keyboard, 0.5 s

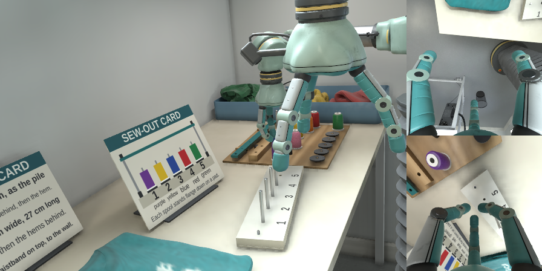R 158 377 1165, 0 100 0, 10 0 -99, 18, tips 0 -17 146, 15 8 146, -15 9 146. L 135 184 525, 0 100 0, -13 0 99, 142, tips 0 82 147, 71 -41 147, -71 -41 147. Camera 506, -3 29 96, 99 11 0

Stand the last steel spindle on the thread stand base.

R> d19 r2 w113 q1 L> w1
